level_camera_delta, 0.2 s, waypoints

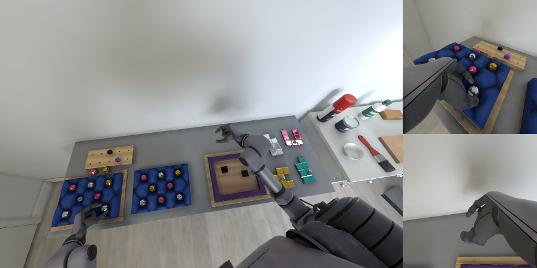R 87 650 315, -74 67 1, 11 11 99, 22, tips 15 21 125, 23 72 126, 5 43 74, -11 40 66, -27 38 59. L -470 749 -22, 34 80 49, 88 -9 -47, 19, tips 14 -23 124, 23 -70 126, 5 -44 70, -11 -41 62, -27 -39 56. Base. Camera 802, 0 89 45, 100 0 0

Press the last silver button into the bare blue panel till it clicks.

R500500500500500500499t500500500i500500500m500500499r500500499l500500500 L497485502502500503503t500502500i500498500m500501503r500500503l500501502 B500500500
